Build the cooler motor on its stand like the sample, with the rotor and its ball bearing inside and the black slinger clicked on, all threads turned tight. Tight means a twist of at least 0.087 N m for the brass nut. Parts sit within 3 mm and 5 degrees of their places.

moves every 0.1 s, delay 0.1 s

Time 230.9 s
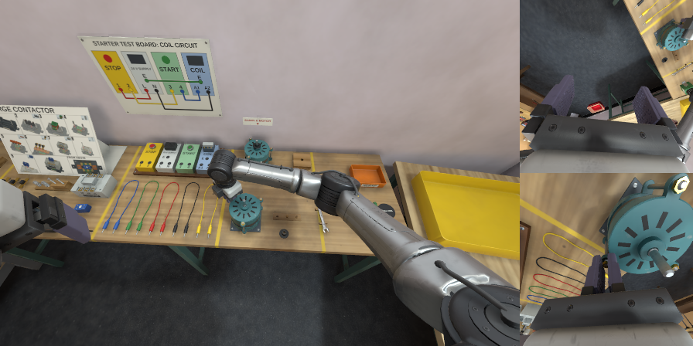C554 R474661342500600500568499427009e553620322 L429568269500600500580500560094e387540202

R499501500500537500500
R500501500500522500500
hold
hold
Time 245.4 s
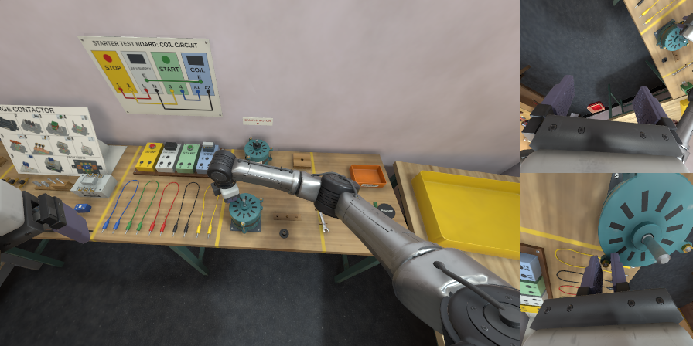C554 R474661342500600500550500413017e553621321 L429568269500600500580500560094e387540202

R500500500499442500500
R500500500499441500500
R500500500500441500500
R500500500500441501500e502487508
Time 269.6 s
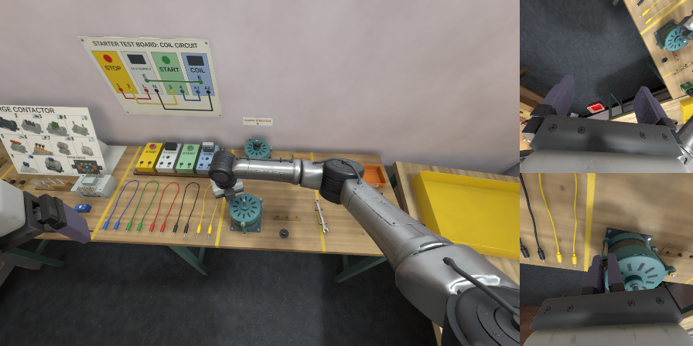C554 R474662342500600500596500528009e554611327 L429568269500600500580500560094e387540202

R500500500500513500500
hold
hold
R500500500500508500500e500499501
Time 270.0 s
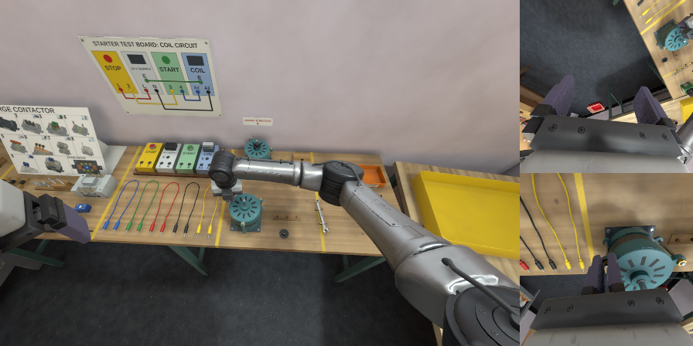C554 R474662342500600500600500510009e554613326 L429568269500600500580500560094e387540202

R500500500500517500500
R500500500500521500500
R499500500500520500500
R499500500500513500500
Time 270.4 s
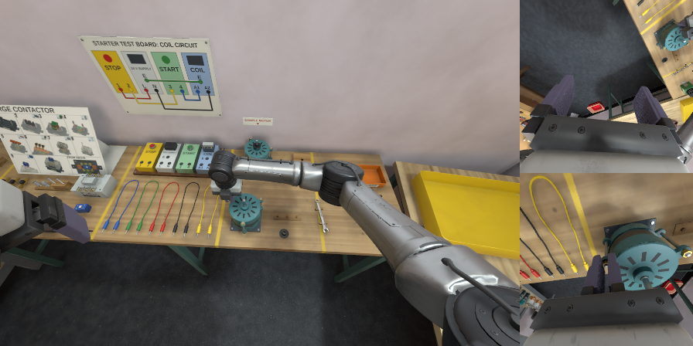C554 R474662342500600500600500492009e554613326 L429568269500600500580500560094e387540202

R500500500500506500500
hold
hold
R499500500500501500510
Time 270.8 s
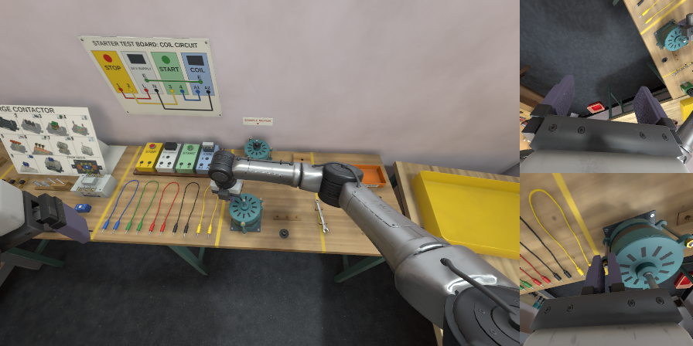C554 R474662342500600500598500480009e554614326 L429568269500600500580500560094e387540202

hold
hold
hold
hold
hold
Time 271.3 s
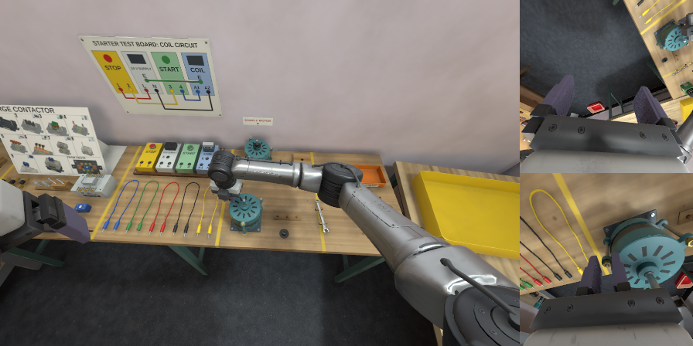C554 R474662342500600500598500480019e554614326 L429568269500600500580500560094e387540202

hold
R500494500
R500488499500499500500
R498482499500493500500
R497480497500487500500
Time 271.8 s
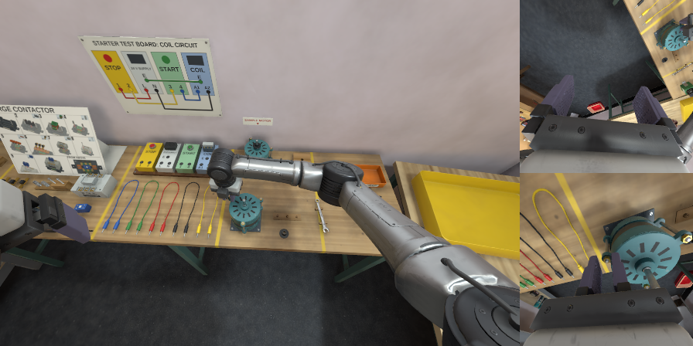C554 R474659342500600500598500481019e554613326 L429568269500600500580500560094e387540202

R500482492500483500500
R504487487500482500500
R508493483500482500500
R508494482499482500500e510495503
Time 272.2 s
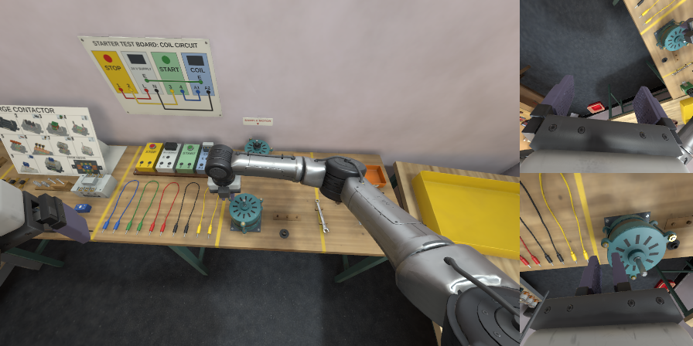C554 R474652338500600501600500505019e555610328 L429568269500600500580500560094e387540202

R509495482499482500500
R509496482500482500500
R511500479500482500500
R512502478500482500500
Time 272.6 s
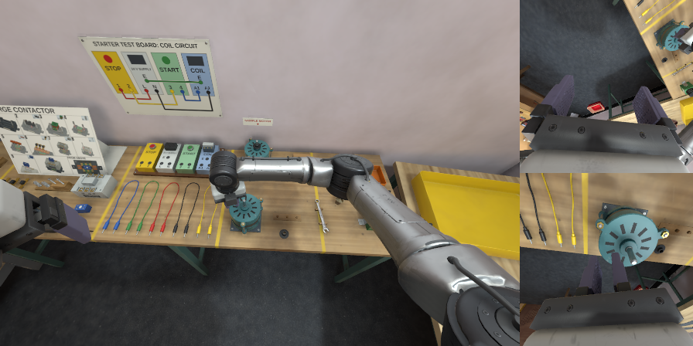C554 R478651331500600501595500530019e559609329 L429568269500600500580500560094e387540202

R514507477500482500500
R515511476500483500500
R515518478499487500500
R513522482499491499500
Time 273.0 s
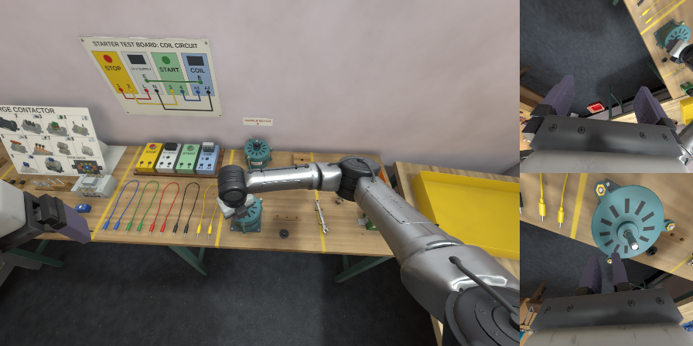C554 R484654321500600501585500553019e565610328 L429568269500600500580500560094e387540202

R508521489
R503516496500499500500
R500510500
hold
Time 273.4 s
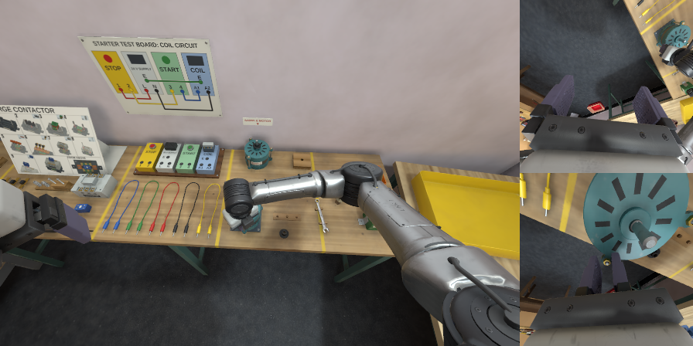C554 R487661317500600500582500557019e568614327 L429568269500600500580500560094e387540202

hold
R500499500500500500481
hold
hold
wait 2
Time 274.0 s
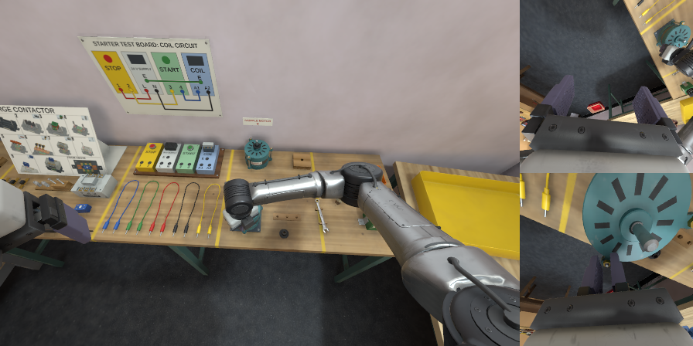C554 R487662317500600500582500557012e568614326 L429568269500600500580500560094e387540202

hold
hold
hold
R499500500500511500500
R499500500500522500500e500503499
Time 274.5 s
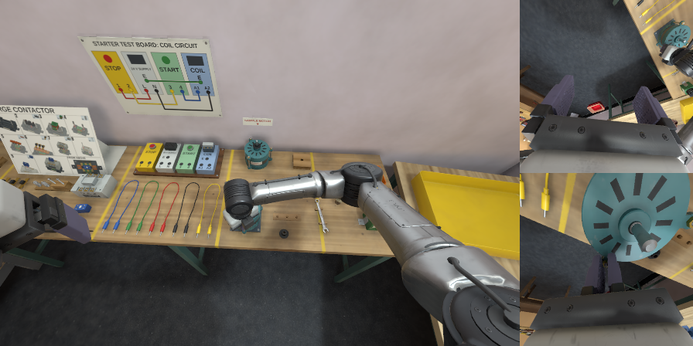C554 R487662317500600500583500556009e568614326 L429568269500600500580500560094e387540202

R499500500500528500500
R499500500500529500500
R499500500500529500500
R499500499500527500500
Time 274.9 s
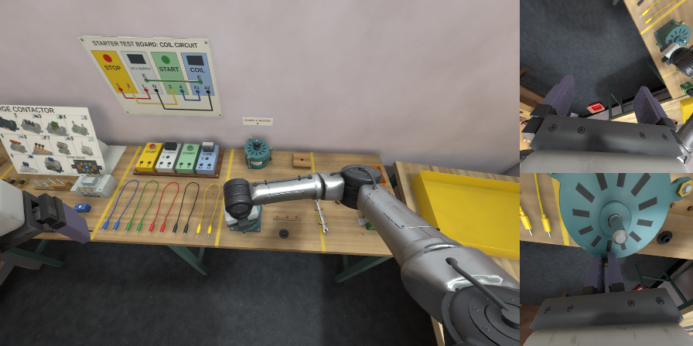C554 R487662317501600500598499522009e568616325 L429568269500600500580500560094e387540202

R499500500500518501500
hold
hold
R500500500500501500510
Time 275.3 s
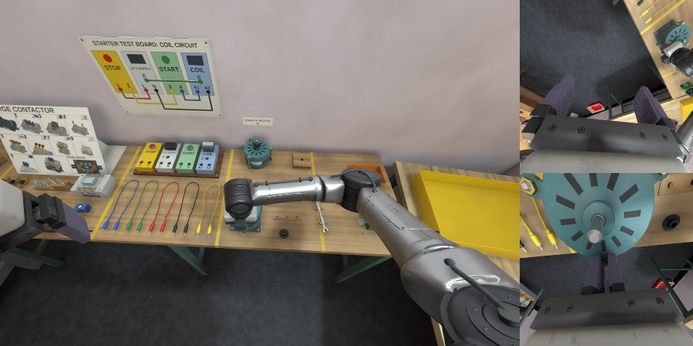C554 R487662317500600500600500502010e568618324 L429568269500600500580500560094e387540202

hold
hold
hold
hold
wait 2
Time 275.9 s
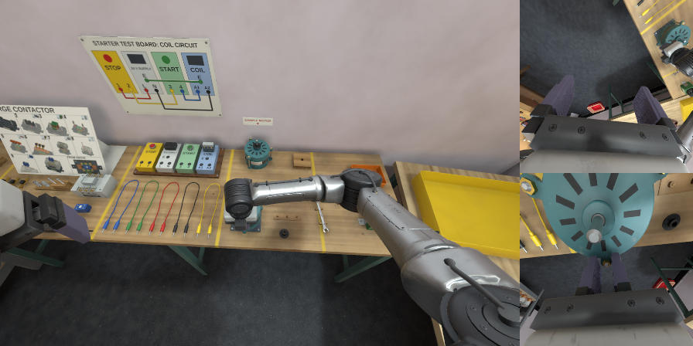C554 R487662317500600500600500501020e568618324 L429568269500600500580500560094e387540202

hold
R500495500
R500486501
R504470507
R509459515
R518464529500501500500
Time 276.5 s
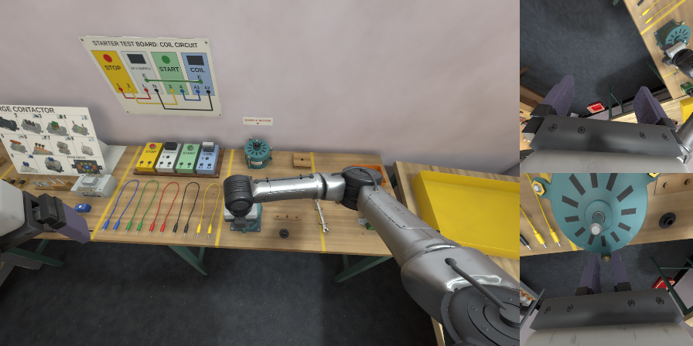C554 R487656318500600500600500501020e569616325 L429568269500600500580500560094e387540202

R525480539e525478509
R528503543500501499500
R526520540
R519532528500501500500
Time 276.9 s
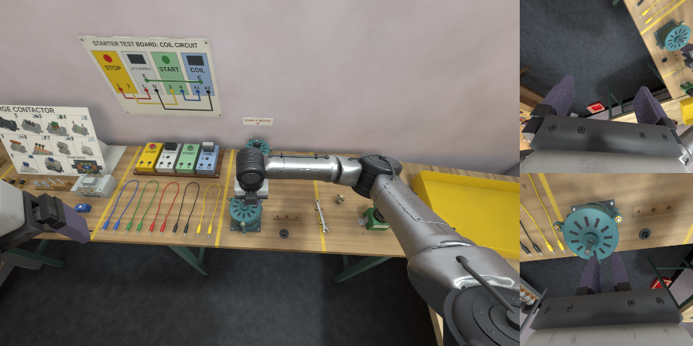C554 R496647332500600500600500500020e577608329 L429568269500600500580500560094e387540202

R511533516
R504528506
R500519502
R500510500
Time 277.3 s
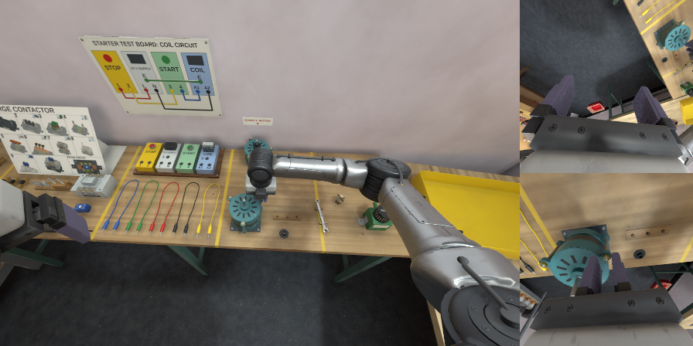C554 R502659341500600500600500499020e582610327 L429568269500600500580500560094e387540202

hold
R500500500
R500500500500500500480
hold
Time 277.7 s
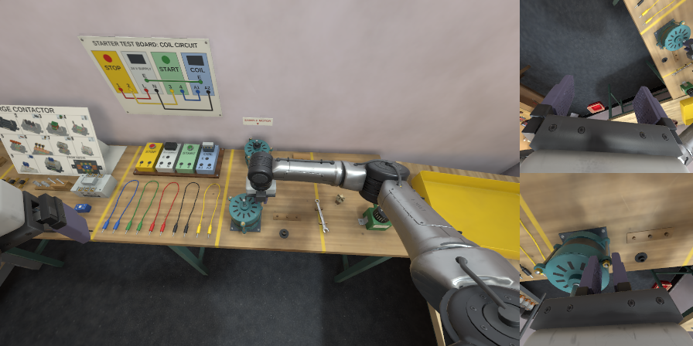C554 R502662341500600500600500499020e582611326 L429568269500600500580500560094e387540202

R500500500
hold
hold
hold
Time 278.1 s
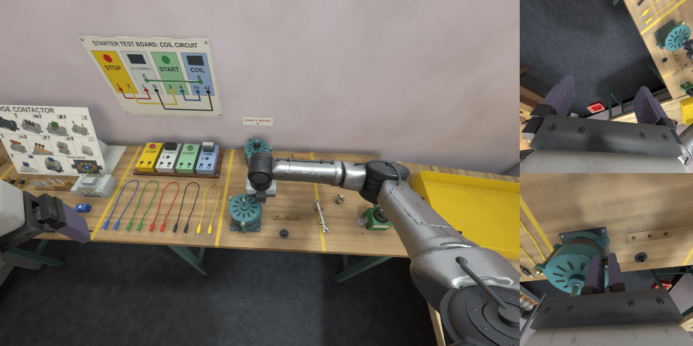C554 R502662341500600500600500499010e582612326 L429568269500600500580500560094e387540202

hold
hold
R499500500500511500500
R499500500500522500500
R499500500500528500500
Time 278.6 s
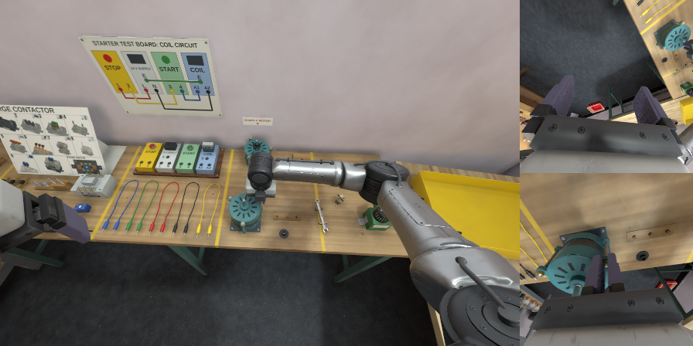C554 R502662341500600500600500494009e582612326 L429568269500600500580500560094e387540202

R499500500500528500500
R499499500500528500500
R499499500500526500500e500503498
R499499500500517500500
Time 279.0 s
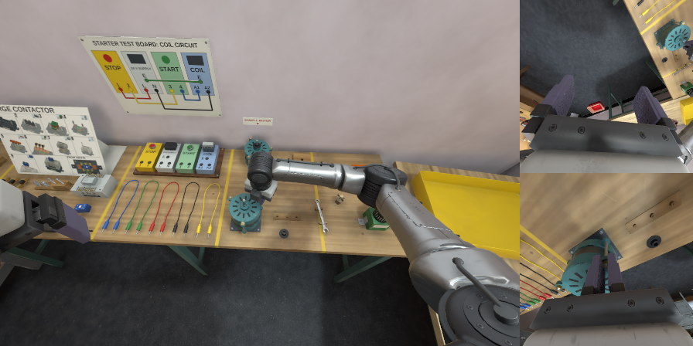C554 R502662341500600500590500456009e582614325 L429568269500600500580500560094e387540202

hold
hold
hold
R499499500500508500500
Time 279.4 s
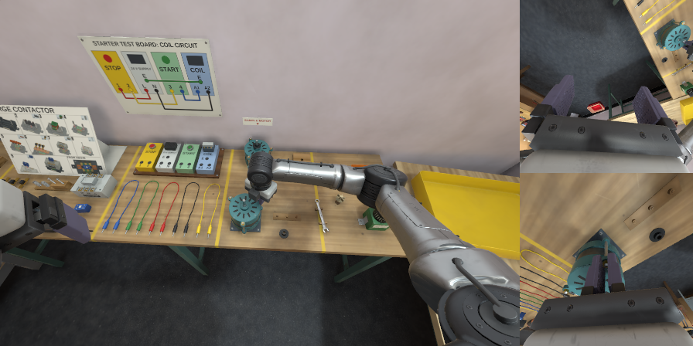C554 R502662341500600500582500443009e582615324 L429568269500600500580500560094e387540202

R499499500500517500500
R499499500500521500500
R499499500500520500500
R500499500500513500500
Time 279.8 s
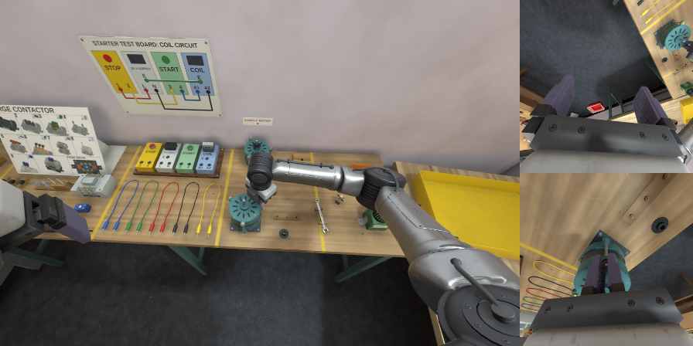C554 R502662341500600500568499426009e581616324 L429568269500600500580500560094e387540202

hold
hold
hold
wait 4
R500498500500509500500
